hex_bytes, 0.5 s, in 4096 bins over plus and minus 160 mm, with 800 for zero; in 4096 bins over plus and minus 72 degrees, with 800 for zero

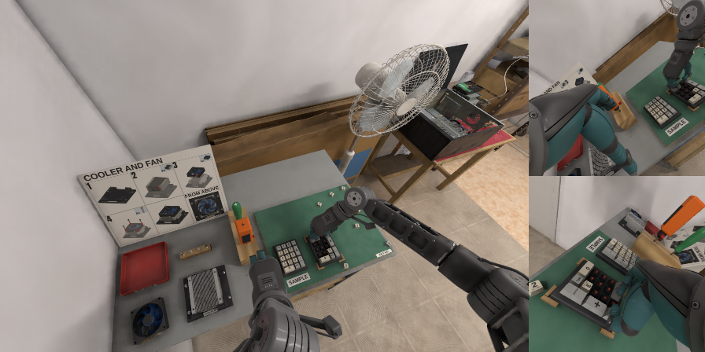R 210 766 286, 6 100 2, -95 6 -32, 10, tips 18 29 107, 18 64 106, 7 43 74, -10 40 66. L 16 552 88, 0 100 0, 23 0 -97, 96, tips 15 12 123, 21 -106 124, 4 -106 125, -13 -107 122. Base. Camera 799, 0 81 59, 100 0 0

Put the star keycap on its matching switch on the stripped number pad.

8D162D7297EF80E917E418008008008068037FB800800800800800800800800800800800800000800800800800800800800800800800800800800800800
